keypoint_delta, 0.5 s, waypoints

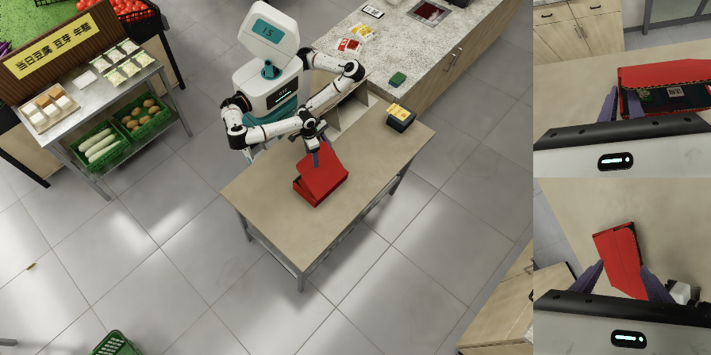R 112 1423 872, 12 98 -14, -30 17 94, 86. L 214 1528 963, 52 65 -56, -73 -1 -69, 20. Base. Camera 1664, -7 88 48, 100 8 0

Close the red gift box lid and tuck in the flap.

R500501500499500504502500496 L536458526468543534467544535 B500500500
